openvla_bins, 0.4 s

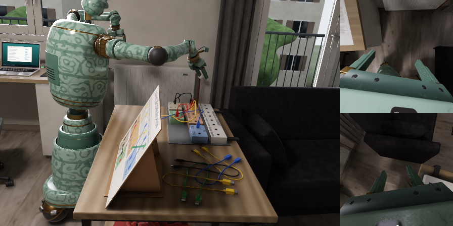R 194 -223 1748, 43 68 59, 54 33 -77, 56. L -402 -524 2255, -1 81 58, 97 14 -19, 110. Base. Camera 582, 6 -93 -36

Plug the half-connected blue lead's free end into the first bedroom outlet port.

82 158 76 103 136 180 129 128 128 128 128 128 128 255 128 128 128
